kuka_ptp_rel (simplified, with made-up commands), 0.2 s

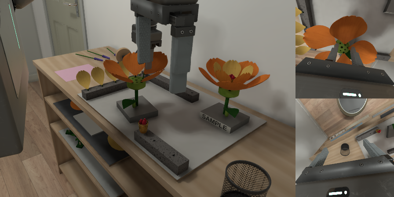R joints 142 37 -102 138 -71 42 -166, 343 -217 1243, 0 0 -100, 0 100 0, 110. L joints 118 25 -119 112 -70 19 4, 488 213 1086, -2 7 -100, 19 -98 -7, 38. Torso joints 809. Base. Camera 201 -524 1371, 33 82 -47, 93 -37 1

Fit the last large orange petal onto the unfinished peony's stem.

R: PTP_REL {A1 -0.02, A2 -0.23, A3 0.04, A4 -0.11, A5 0.04, A6 0.02, A7 0.12}
L: PTP_REL {A1 -1.16, A2 -3.36, A3 -0.64, A4 -1.35, A5 -2.06, A6 0.24, A7 6.07}
L: GRIP(0.0)
